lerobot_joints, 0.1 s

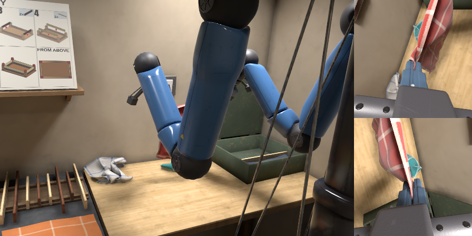R joints -17 10 129 6 -104 -70, 519 -58 305, 52 27 -81, 85 -7 52, 6. L joints 6 7 129 33 -102 -79, 517 146 305, 51 -47 -72, -85 -14 -51, 2. Torso joints 755. Base. Camera -424 577 549, 85 -45 -26, -45 -89 5
{"right_j1.pos": -16.8, "right_j2.pos": 10.4, "right_j3.pos": 128.9, "right_j4.pos": 6.4, "right_j5.pos": -103.9, "right_j6.pos": -70.0, "right_grip.pos": 7, "left_j1.pos": 6.4, "left_j2.pos": 6.6, "left_j3.pos": 129.3, "left_j4.pos": 32.6, "left_j5.pos": -101.6, "left_j6.pos": -79.5, "left_grip.pos": 2, "t1.pos": 755.3, "forward.pos": 0.0, "left.pos": 0.0, "turn_left.pos": 0.0}

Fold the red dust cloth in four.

{"right_j1.pos": -16.8, "right_j2.pos": 9.4, "right_j3.pos": 128.7, "right_j4.pos": 6.4, "right_j5.pos": -102.7, "right_j6.pos": -70.0, "right_grip.pos": 0, "left_j1.pos": 6.6, "left_j2.pos": 5.8, "left_j3.pos": 129.2, "left_j4.pos": 32.3, "left_j5.pos": -101.2, "left_j6.pos": -80.2, "left_grip.pos": 0, "t1.pos": 755.3, "forward.pos": 0.0, "left.pos": 0.1, "turn_left.pos": 0.0}
